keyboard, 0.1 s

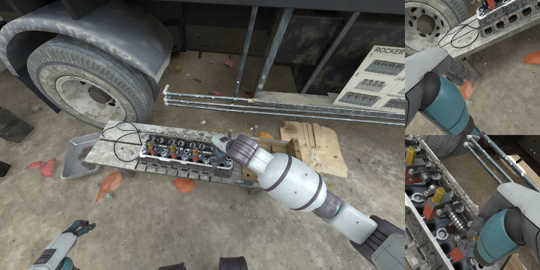R 74 670 350, -1 100 0, -33 0 94, 0, tips 27 45 152, 25 71 155, 9 56 87. L -430 696 -18, 0 100 0, 10 0 -100, 119, tips 21 13 152, 30 -130 154, 6 -130 154. Base. Head -6 55. Camera 1189, 0 82 57, 100 0 0

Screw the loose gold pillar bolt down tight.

R> z8 B 0 0 -0.1
